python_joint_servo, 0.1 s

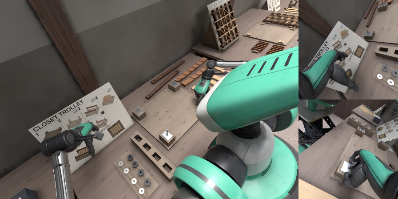R joints 104 92 -94 121 124 -78 -62, 352 -280 60, -21 -2 -98, 0 100 -2, 20, tips 16 22 107, 17 70 109, 6 45 63, -10 43 56, -22 42 51. L joints -24 95 60 106 107 -71 -13, 509 351 219, 0 1 -100, -82 57 0, 96, tips 15 12 123, 21 -106 124, 4 -106 125, -13 -107 122, -28 -104 102. Torso joints 138. Base. Camera 106 337 758, 54 -41 -73, -69 -72 -10
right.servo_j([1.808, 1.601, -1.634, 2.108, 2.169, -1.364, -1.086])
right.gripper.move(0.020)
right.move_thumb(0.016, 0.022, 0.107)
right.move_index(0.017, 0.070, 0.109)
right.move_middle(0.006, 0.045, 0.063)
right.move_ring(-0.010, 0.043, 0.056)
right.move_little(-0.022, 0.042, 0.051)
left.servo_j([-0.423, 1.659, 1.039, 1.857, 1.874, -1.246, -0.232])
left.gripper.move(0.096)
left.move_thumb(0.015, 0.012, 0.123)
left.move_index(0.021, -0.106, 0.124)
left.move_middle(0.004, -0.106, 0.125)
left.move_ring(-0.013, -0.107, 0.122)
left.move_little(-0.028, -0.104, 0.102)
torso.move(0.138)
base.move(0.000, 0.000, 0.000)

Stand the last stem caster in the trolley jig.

right.gripper.move(0.024)
right.move_thumb(0.016, 0.019, 0.107)
right.move_index(0.017, 0.073, 0.109)
right.move_middle(0.006, 0.044, 0.063)
right.move_little(-0.021, 0.041, 0.051)
